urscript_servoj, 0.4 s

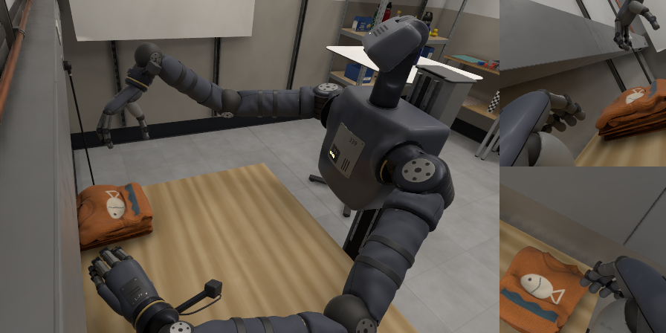R joints 79 21 -36 63 61 -90 18, 691 -140 207, -15 28 -95, 96 27 -7, 77, tips 15 1 124, 21 93 126, 4 93 125, -12 94 122, -27 94 107. L joints 50 32 -27 59 117 -59 -63, 697 195 86, 26 -68 -68, -47 53 -71, 77, tips 15 -1 124, 21 -93 125, 4 -93 125, -13 -93 121, -27 -93 108. Torso joints 551. Base. Camera 617 632 637, -28 -78 -55, -96 27 11
servoj([1.3708, 0.3584, -0.6355, 1.1001, 1.0636, -1.5650, 0.3217]) # right
rq_move(51) # right
set_thumb([0.015, 0.001, 0.124]) # right
set_index([0.021, 0.093, 0.126]) # right
set_middle([0.004, 0.093, 0.125]) # right
set_ring([-0.012, 0.094, 0.122]) # right
set_little([-0.027, 0.094, 0.107]) # right
servoj([0.8775, 0.5607, -0.4679, 1.0275, 2.0413, -1.0356, -1.1014]) # left
rq_move(50) # left
set_thumb([0.015, -0.001, 0.124]) # left
set_index([0.021, -0.093, 0.125]) # left
set_middle([0.004, -0.093, 0.125]) # left
set_ring([-0.013, -0.093, 0.121]) # left
set_little([-0.027, -0.093, 0.108]) # left
set_torso([0.551])
set_base([0.000, 0.000, 0.0000])

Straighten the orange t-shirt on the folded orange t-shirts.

servoj([1.3483, 0.3738, -0.6300, 1.1460, 1.0605, -1.5549, 0.3344]) # right
rq_move(93) # right
set_thumb([0.015, 0.010, 0.124]) # right
set_index([0.021, 0.083, 0.126]) # right
set_middle([0.004, 0.083, 0.125]) # right
set_ring([-0.012, 0.083, 0.122]) # right
set_little([-0.027, 0.085, 0.109]) # right
servoj([0.8512, 0.6025, -0.4987, 1.1506, 1.9892, -0.9447, -0.9760]) # left
rq_move(98) # left
set_thumb([0.015, -0.011, 0.124]) # left
set_index([0.021, -0.082, 0.125]) # left
set_middle([0.004, -0.083, 0.125]) # left
set_ring([-0.013, -0.082, 0.121]) # left
set_little([-0.027, -0.083, 0.110]) # left
set_base([0.000, 0.000, -0.0002])
